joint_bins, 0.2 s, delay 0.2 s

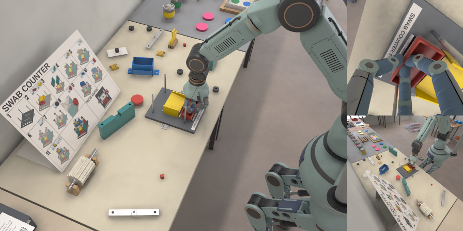R joints -17 30 101 -4 39 4, 457 146 41, 0 0 -100, 96 26 0, 0, tips 0 -10 147, 6 3 146, -6 3 146. Torso joints 208. Base. Camera 19 873 1013, 38 -52 -77, -79 -61 2

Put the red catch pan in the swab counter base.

128 130 129 128 126 128 0 128 128 128 128 128 128 128 128 128 128 128 128 128
